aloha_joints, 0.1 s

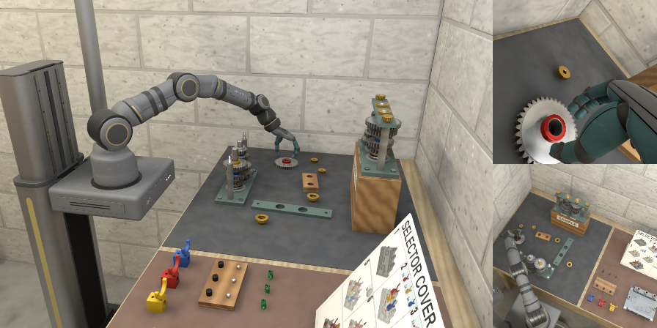R joints -51 63 -7 53 -32 43 69, 531 412 868, 0 0 -100, 100 -1 0, 43, tips 13 11 104, 20 67 105, 5 67 105. Torso joints 555. Base. Camera 669 -1031 1478, -18 89 -41, 98 20 0
[-0.886, 1.102, -0.120, 0.932, -0.552, 0.747, 1.203, 0.54, 0.013, 0.011, 0.104, 0.020, 0.067, 0.105, 0.005, 0.067, 0.105, 0.555, 0.000, 0.000, 0.000]

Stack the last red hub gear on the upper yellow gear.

[-0.886, 1.176, -0.124, 0.870, -0.553, 0.737, 1.216, 0.54, 0.013, 0.011, 0.104, 0.020, 0.068, 0.105, 0.005, 0.067, 0.105, 0.555, 0.000, 0.000, 0.000]
